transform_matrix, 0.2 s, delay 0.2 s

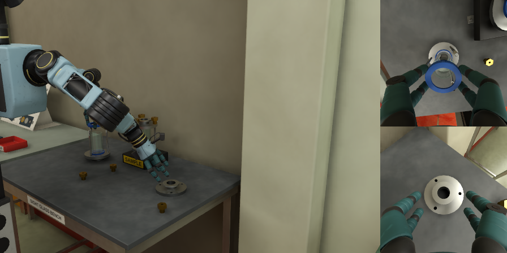R 342 -451 81, 31 -45 -84, -83 -55 -1, 81, tips 19 -49 131, 19 49 131, -19 49 131, -19 -49 131. L 479 10 173, 0 0 -100, -36 -93 0, 54, tips 18 34 131, 19 -35 131, -19 -35 131, -19 35 131. Base. Camera -738 -1191 617, 84 48 -27, 50 -87 0
right matrix: 0.458 -0.832 0.313 0.342 -0.700 -0.555 -0.450 -0.451 0.548 -0.013 -0.836 0.081; gripper: 0.081; thumb: 0.019 -0.049 0.131; index: 0.019 0.049 0.131; middle: -0.019 0.049 0.131; ring: -0.019 -0.049 0.131
left matrix: 0.935 -0.355 0.000 0.479 -0.355 -0.935 0.004 0.010 -0.001 -0.004 -1.000 0.173; gripper: 0.054; thumb: 0.018 0.034 0.131; index: 0.019 -0.035 0.131; middle: -0.019 -0.035 0.131; ring: -0.019 0.035 0.131
base: 0.000 0.000 0.000

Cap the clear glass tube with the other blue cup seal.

right matrix: 0.458 -0.832 0.313 0.342 -0.700 -0.555 -0.450 -0.452 0.548 -0.013 -0.836 0.081
left matrix: 0.935 -0.355 0.003 0.480 -0.355 -0.935 0.003 0.010 0.001 -0.004 -1.000 0.140; gripper: 0.039; thumb: 0.018 0.026 0.130; index: 0.019 -0.022 0.129; middle: -0.019 -0.023 0.129; ring: -0.019 0.022 0.129
